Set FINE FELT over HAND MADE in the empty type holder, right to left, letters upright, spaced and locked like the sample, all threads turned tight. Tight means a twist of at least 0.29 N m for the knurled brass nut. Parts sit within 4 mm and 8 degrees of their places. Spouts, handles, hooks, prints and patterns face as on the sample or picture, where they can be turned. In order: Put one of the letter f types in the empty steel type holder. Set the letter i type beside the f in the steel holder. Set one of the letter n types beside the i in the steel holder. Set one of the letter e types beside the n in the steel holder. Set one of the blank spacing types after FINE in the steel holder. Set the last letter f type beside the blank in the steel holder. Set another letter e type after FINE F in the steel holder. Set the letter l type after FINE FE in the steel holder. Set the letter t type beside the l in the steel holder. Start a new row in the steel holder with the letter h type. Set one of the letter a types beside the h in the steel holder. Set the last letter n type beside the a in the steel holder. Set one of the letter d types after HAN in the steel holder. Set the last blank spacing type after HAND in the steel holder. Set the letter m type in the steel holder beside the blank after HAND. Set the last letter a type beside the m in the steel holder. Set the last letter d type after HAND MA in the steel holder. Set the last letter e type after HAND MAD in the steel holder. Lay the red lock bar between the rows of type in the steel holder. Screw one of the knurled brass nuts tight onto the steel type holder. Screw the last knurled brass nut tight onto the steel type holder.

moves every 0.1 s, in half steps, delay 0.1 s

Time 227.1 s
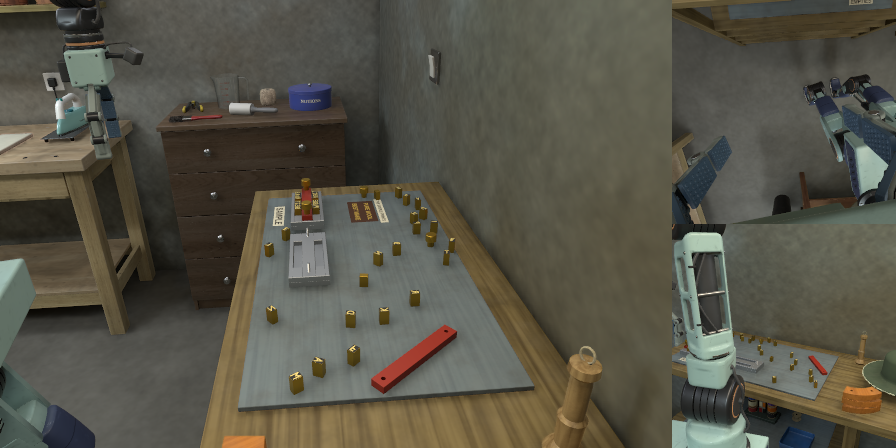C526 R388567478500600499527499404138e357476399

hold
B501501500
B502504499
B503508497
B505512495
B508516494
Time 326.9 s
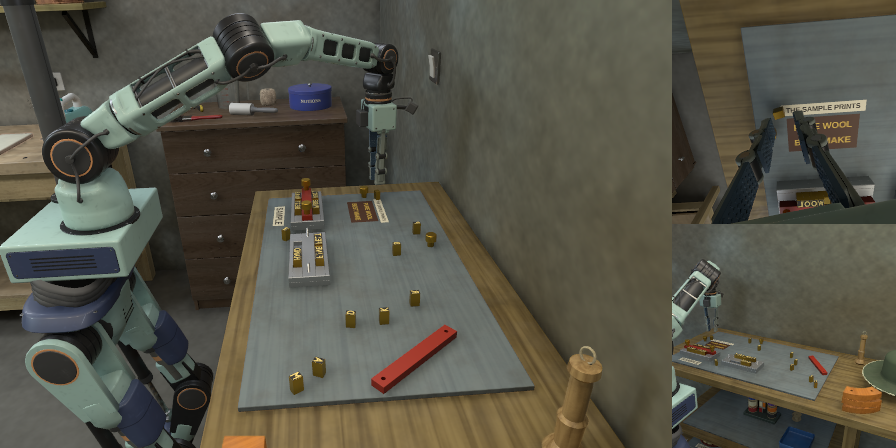C526 R522610543498600499528500404028e456524487

R507512505
R501504498
hold
hold
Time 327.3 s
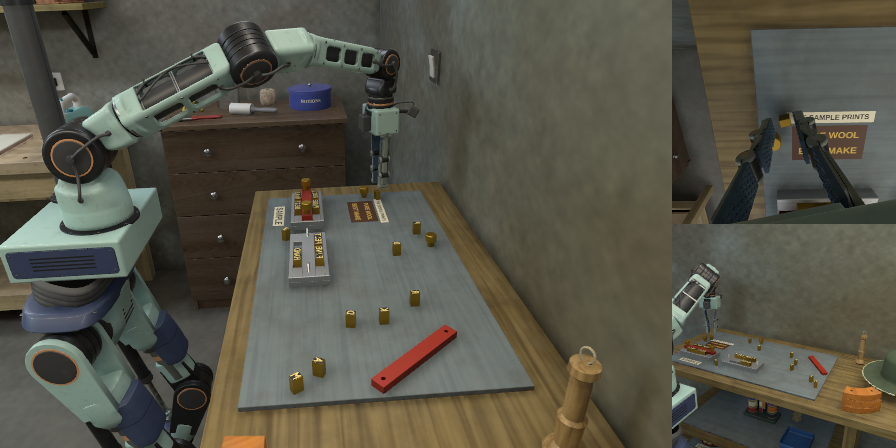C526 R523612545499600500531500405028e457528490

hold
R502508501
R502518501500502500500
R502522501e508514497
R500520500500502500500
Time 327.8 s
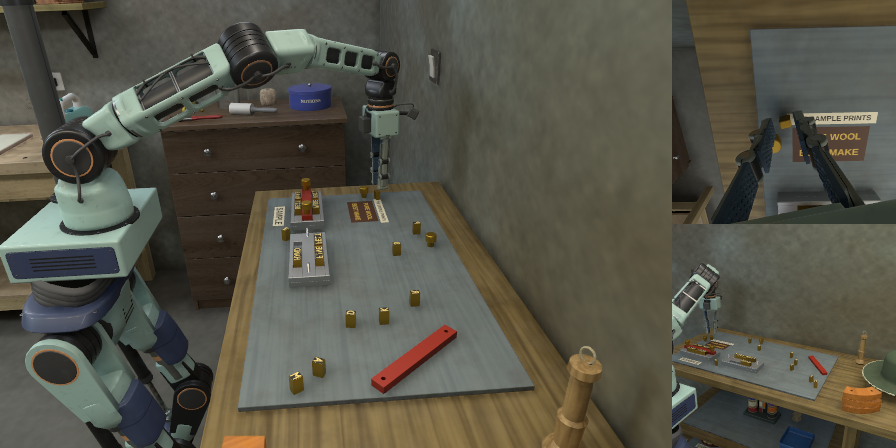C526 R524614545499600500530500405028e457528490

R500516500
R500510500
R500506500
hold
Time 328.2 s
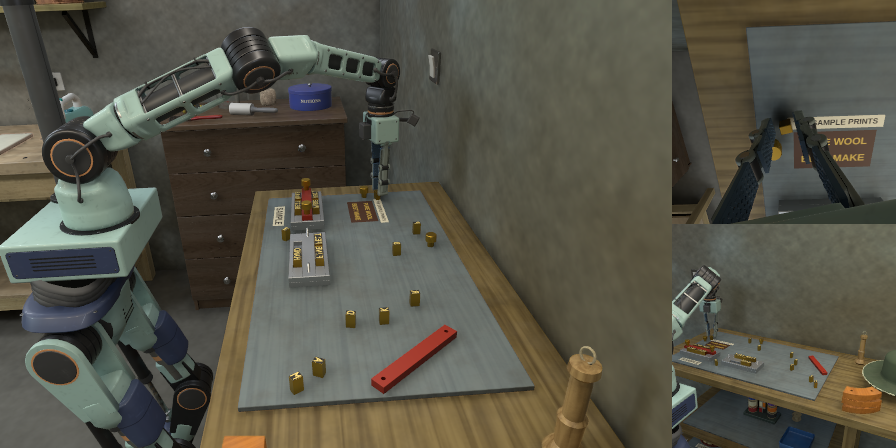C526 R524617545499600500529500404028e458530489

hold
hold
R500498500500500500481
hold
R500500500
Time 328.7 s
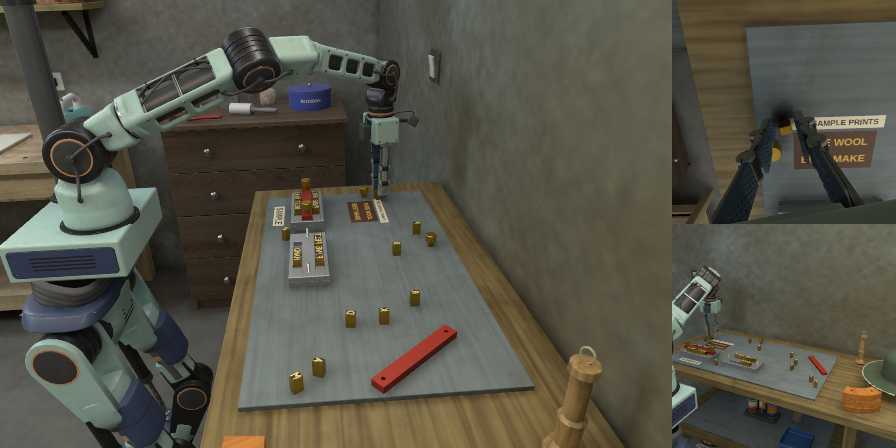C526 R524617545499600500529500404023e458530489

hold
hold
hold
R500494500
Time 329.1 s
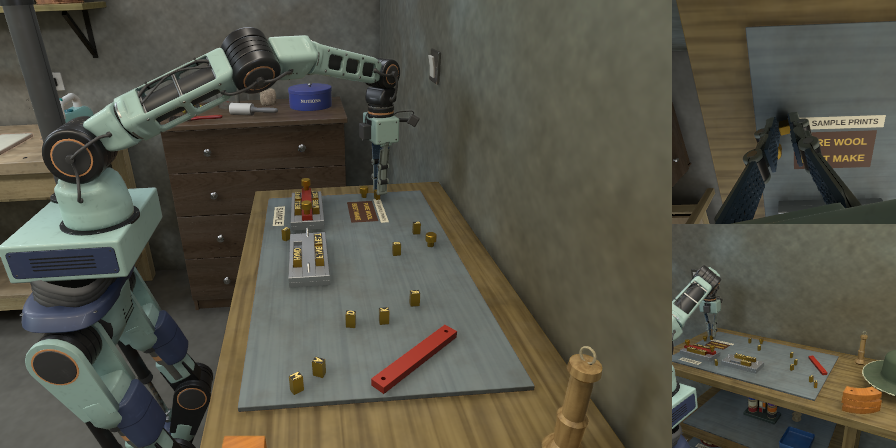C526 R524617545499600500529500404015e458530489

R498480499
R494464489500494500500
R484452470500486500500
R469450446500474500500
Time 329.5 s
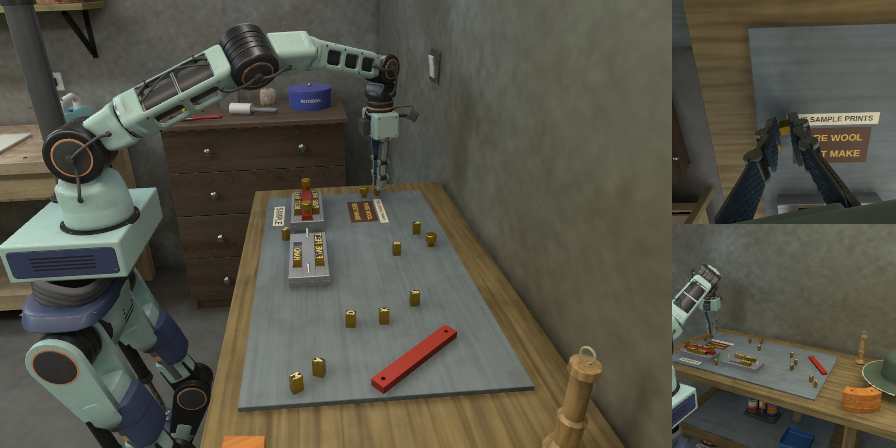C526 R523613544499600500531500405015e457528488

R453456420500462500500
R443472403499454502500e463436400
R437488395499450504500e458448396
R438498393499448504500
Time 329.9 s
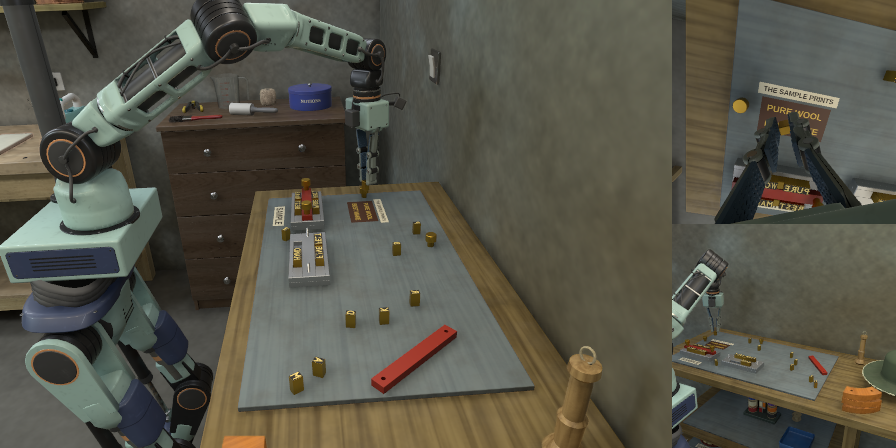C526 R512604525500600500559500419015e447510465

R438502393501446503500
R437500395501448503500
R436500392499448502500e438470416
R438500393499448502500e436478420
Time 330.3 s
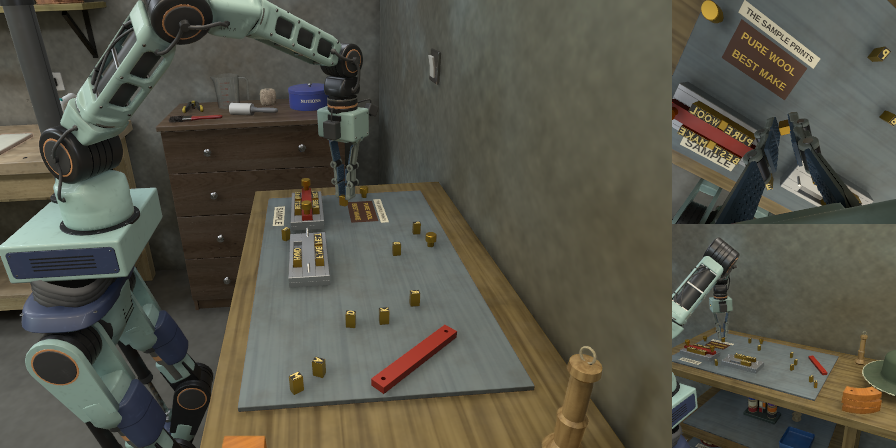C526 R497604502500600501586500449015e433501446

R440500394499448502500e430482424
R439500396499448502500e429486428
R440502398497450501500e428492432
R449504414497458501500
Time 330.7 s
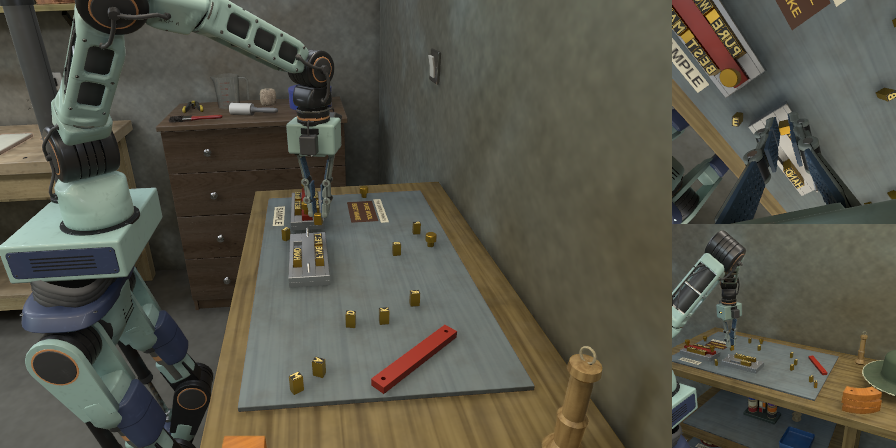C526 R483604479500600501599500486015e416497430

R462508436499468502500
R480510462499482502500
R493510485499492502500
R499506497
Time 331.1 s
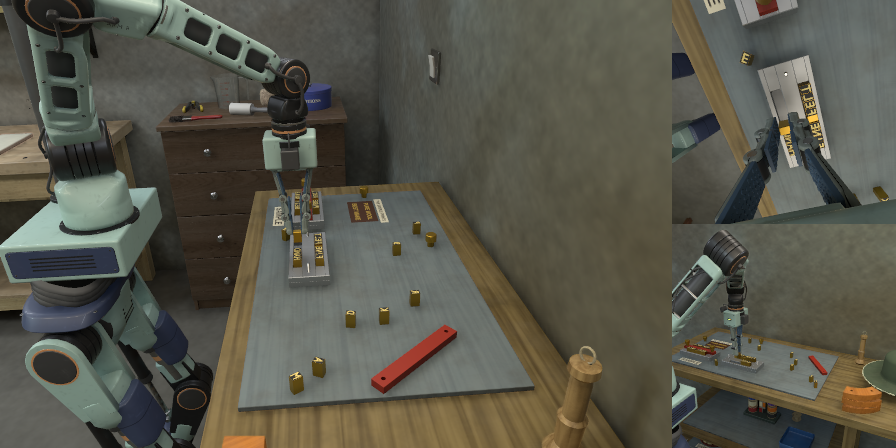C526 R476605467500600500600500507015e409498424

R500502500
hold
hold
R500512500
R500524500
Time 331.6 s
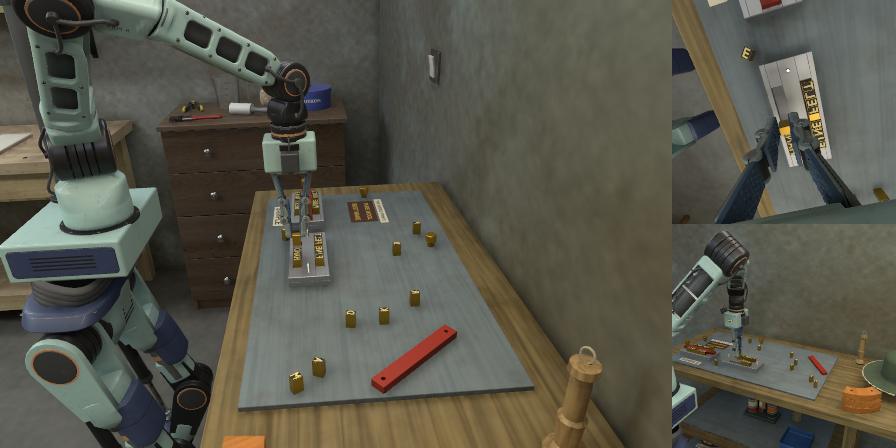C526 R476606467499600500600501508015e410498424

R502526501
R501522498
R499518497
R499516497
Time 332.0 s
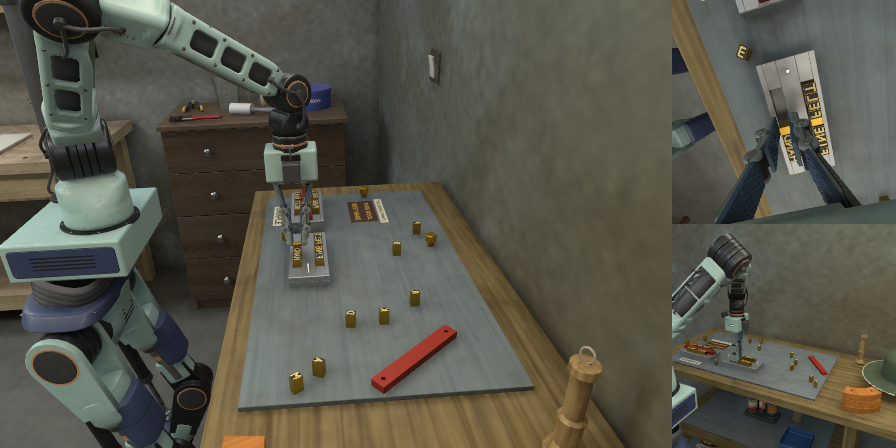C526 R476611467499600500600501507015e412500423

R501512496
R501508496
hold
hold
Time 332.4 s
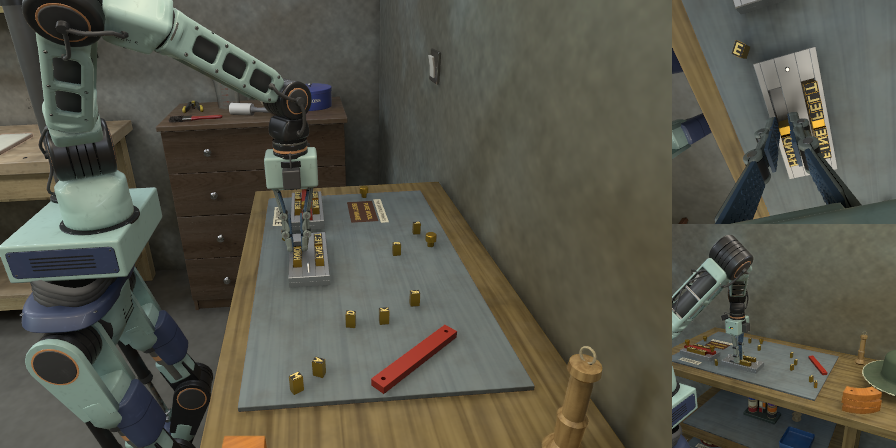C526 R476614466499600500600501508015e413500423

R499504497500502500513
hold
R500504500500500500500
R500500500
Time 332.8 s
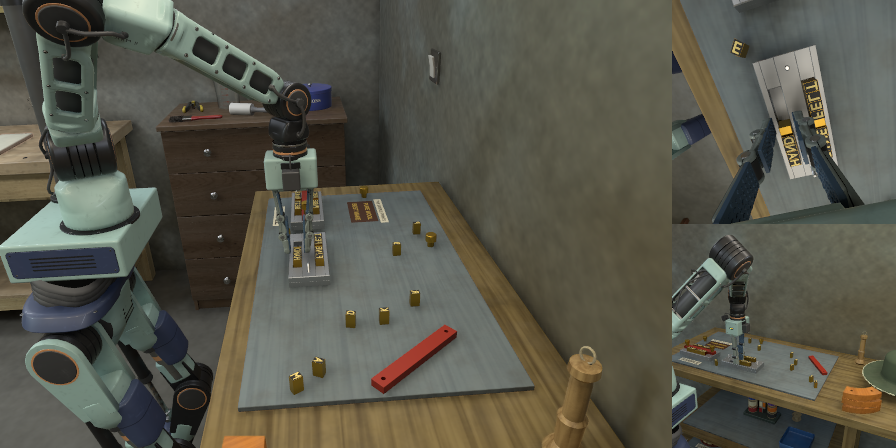C526 R476614466499600500600501507028e413500423

R500492500
R501482498
R500472483500496500500
R503466458500492500500e469500480
